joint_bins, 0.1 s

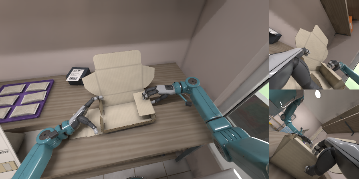R joints 30 24 -7 74 104 -84 -84, 487 -163 77, 8 67 -74, 9 74 67, 51, tips 15 14 125, 21 80 126, 5 79 125. L joints 9 24 -16 92 117 -47 -17, 442 81 93, -15 -98 -12, -97 17 -18, 96, tips 15 36 106, 21 -130 107, 4 -131 108. Torso joints 302. Base. Head -11 48. Camera 148 -16 556, 66 -13 -74, -20 -98 0

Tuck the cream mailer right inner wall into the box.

128 128 128 128 128 128 128 127 128 128 128 128 128 128 128 128 128 125 128 128 129 128 129 127 255 128 128 128 128 128 128 128 128 128 128 128 128 128 128 128
